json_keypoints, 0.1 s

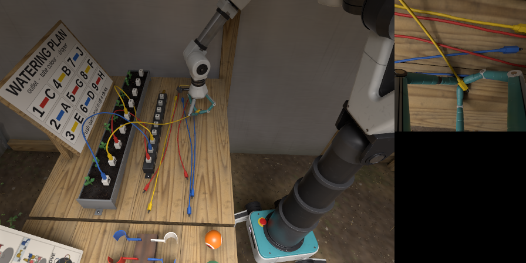R 377 -461 -23, 0 0 -100, -54 -84 0, 12, tips 0 -12 165, 13 7 166, -10 5 166. Base. Camera 473 331 786, -8 -65 -76, -99 11 1
{"arm": {"points": [376.9, -461.1, 97.2, 386.1, -447.5, -22.8, 368.5, -474.7, -22.8], "thumb": [0.0, -11.9, 165.0], "index": [12.5, 7.4, 166.1], "middle": [-10.1, 5.2, 165.8]}, "base": [0.0, 0.0, 0.000]}

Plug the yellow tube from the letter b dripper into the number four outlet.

{"arm": {"points": [376.4, -461.2, 99.6, 381.9, -452.8, -20.4, 371.1, -469.6, -20.4], "thumb": [0.0, -10.3, 164.6], "index": [8.0, 3.8, 164.4], "middle": [-7.0, 4.3, 164.4]}, "base": [0.1, 0.0, 0.000]}
